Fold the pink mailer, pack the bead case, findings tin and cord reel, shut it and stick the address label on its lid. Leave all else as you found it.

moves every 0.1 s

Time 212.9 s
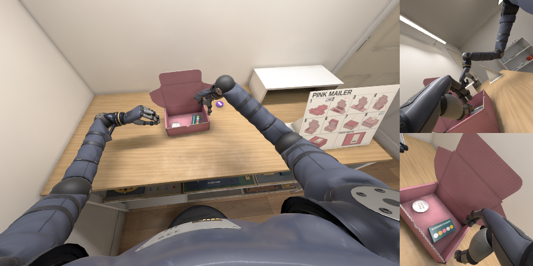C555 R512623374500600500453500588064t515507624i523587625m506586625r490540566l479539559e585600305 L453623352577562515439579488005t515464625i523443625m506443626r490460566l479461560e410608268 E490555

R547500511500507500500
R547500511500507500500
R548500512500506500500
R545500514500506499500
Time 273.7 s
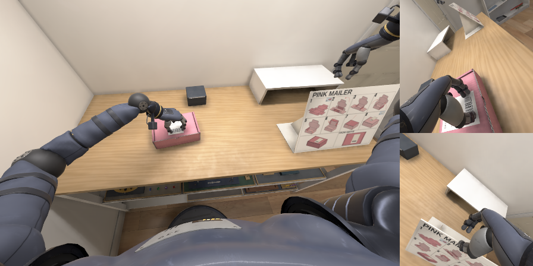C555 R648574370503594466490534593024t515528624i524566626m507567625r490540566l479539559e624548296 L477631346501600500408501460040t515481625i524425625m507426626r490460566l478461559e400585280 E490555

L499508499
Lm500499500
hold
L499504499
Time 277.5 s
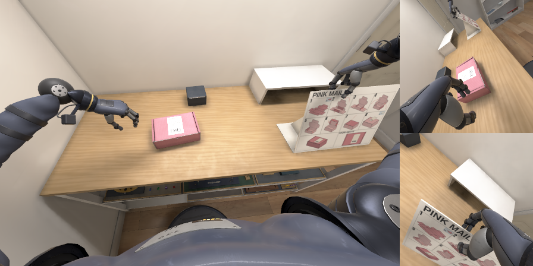C555 R653591364504594466488534593032t515524624i524570626m507571625r490540566l479539559e631556286 L430609334502600501409502460040t515481624i524425625m507426625r490460566l478461559e376572255 E490555

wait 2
Rt500506500i500494500m500495500
hold
Rt500506500i500494500
Rt500505500i500494500m500495500
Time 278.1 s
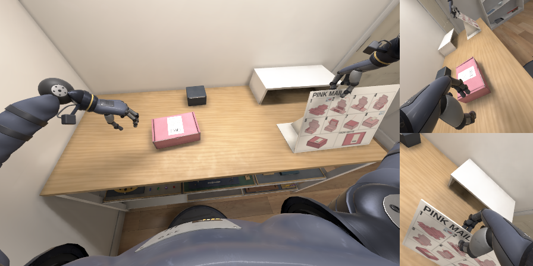C555 R653591364504594466488534593021t515529624i524564626m507566625r490540566l479539559e631556286 L430609334502600501409502460040t515481624i524425625m507426625r490460566l478461559e376572255 E490555

Rt500504500i500494500m500495500
Rt500504500i500494500
Rt500504500i500493499m500495500
Rt500504500i500493499m500495500
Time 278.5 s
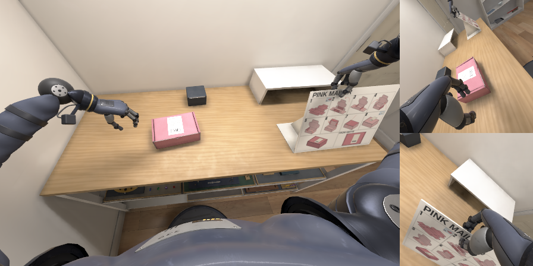C555 R653591364504594466488534593010t515534624i524557626m507561625r490540566l479539559e631556286 L430609334502600501409502460040t515481624i524425625m507426625r490460566l478461559e376572255 E490555

Rt500504500i500494500m500495500
Rt500505500i500496500m500495500
Rt500505500i500501500m500495500
Rt500503500m500495500
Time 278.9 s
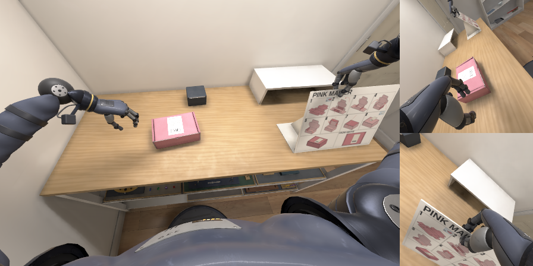C555 R653591364504594466488534593001t515538625i524553626m507554625r490540566l479539559e631556286 L430609334502600501409502460040t515481624i524425625m507426625r490460566l478461559e376572255 E490555

Rt500507497i499494498m499497498
Rt502522490i497486495m499491494r500501498l500501498
Rt504535481i495480491m498485489r500500497l501500497
Rt505538478i494480490m498483489l501501497
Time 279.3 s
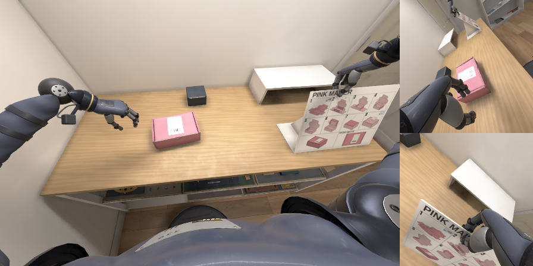C555 R653591364504594466488535593000t515540624i524552626m507553624r490541564l479539558e631556286 L430609334502600501409502460040t515481624i524425625m507426625r490460566l478461559e376572255 E490555

Rt505537479i494480490m498484490r500500497l501501497
Rr500500497
Rl500500498
Rr500500497l500500498
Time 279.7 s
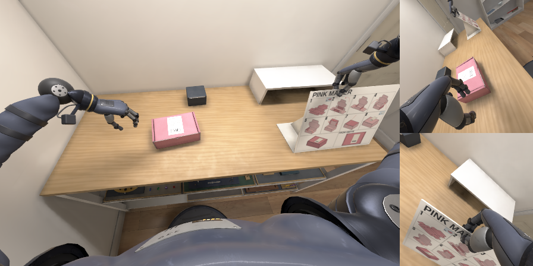C555 R653591364504594466488535593000t515541624i524552626m506553624r490540561l479540555e631556286 L430609334502600501409502460040t515481624i524425625m507426625r490460566l478461559e376572255 E490555

hold
R497499499i494479490r500501497l500501498
R490499499
R481499498
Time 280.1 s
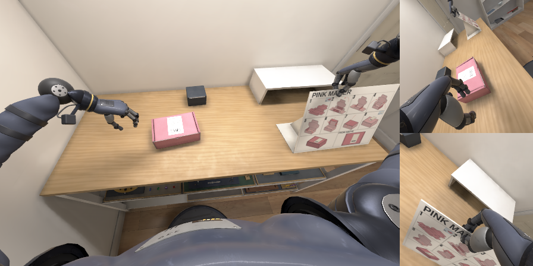C555 R652591363504594466488535593000t515541624i524552626m506553624r490541558l479541553e632556285 L430609334502600501409502460040t515481624i524425625m507426625r490460566l478461559e376572255 E490555

R473499497500501500500m499484491r499501498l500501498
R466499496
R460499496
R456499496500501500500m499483490r500502499
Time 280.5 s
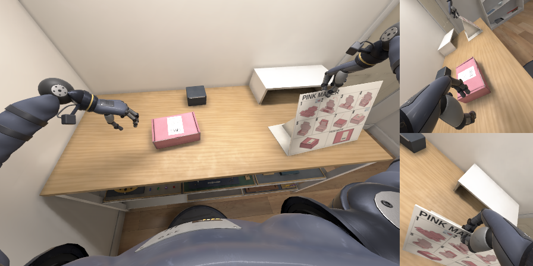C555 R637591362505594466489534593000t514541624i524551626m506553625r490542556l478542551e634557280 L430609334502600501409502460040t515481624i524425625m507426625r490460566l478461559e376572255 E490555

R453499496e503498494
R452499496500501501500
R451499496
R451500496500501501500
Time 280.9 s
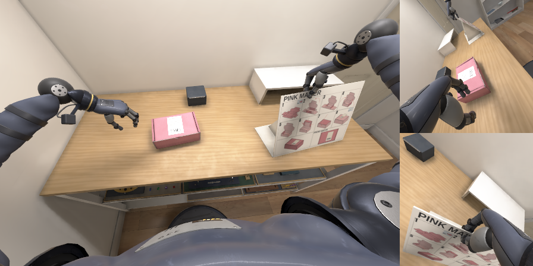C555 R617590360504594466490534593000t514540624i524551625m506553625r490543556l478542551e635556279 L430609334501600501409502460040t515481624i524425625m507426625r490460566l478461559e376571255 E490555

R452500495
R452499495500501500500
R451499496t508536480
R451499496500501501500
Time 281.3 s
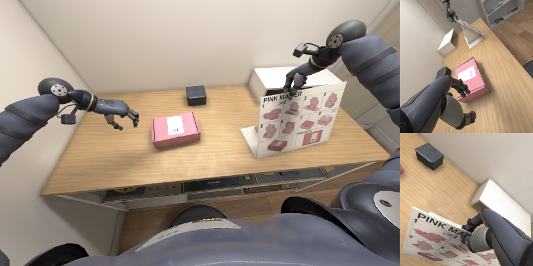C555 R596590358504594466491534594000t514540624i524550625m506553625r490543556l478542551e632559284 L430609334501600501409502460040t515481624i524425625m507426625r490460566l478461559e376571255 E490555

R452500496500502501500
R452499496e486503521
R451499495
R452499495
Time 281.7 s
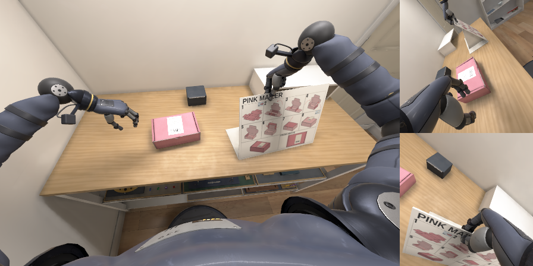C555 R575590357503594466493534594000t514540624i524550625m506553625r490543556l478542551e626561292 L430609334501600501409502460040t515481624i524425625m507426625r490460566l478461559e376571255 E490555

R455500496500501500500
R459500497
R463499497500501501500
R470499497499501501500
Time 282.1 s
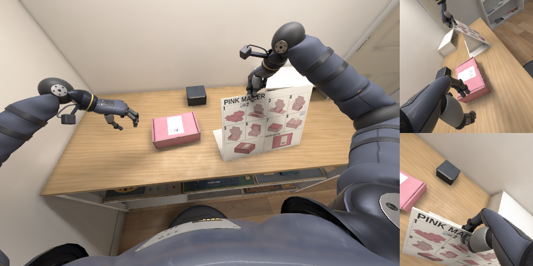C555 R557590355502594466494534594000t514540624i524550625m506553625r490543556l478542551e618564302 L430609334501600501409502460040t515481624i524425625m507426625r490460566l478461559e376571255 E490555

R477499498t508536479i494480489
R483499498
R487499498
R492500499
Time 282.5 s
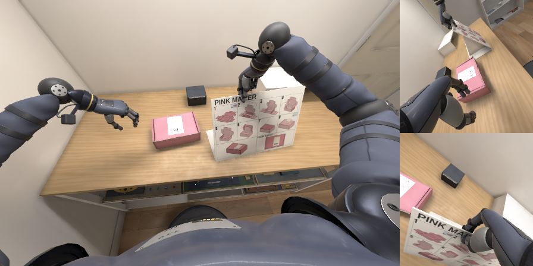C555 R549590354502594466494534594000t514540624i523551625m506553625r490543556l478542551e613564306 L430609334502600501409502460040t515481624i524425625m507426625r490460566l478461559e376571255 E490555

hold
hold
hold
R501499499500504500500
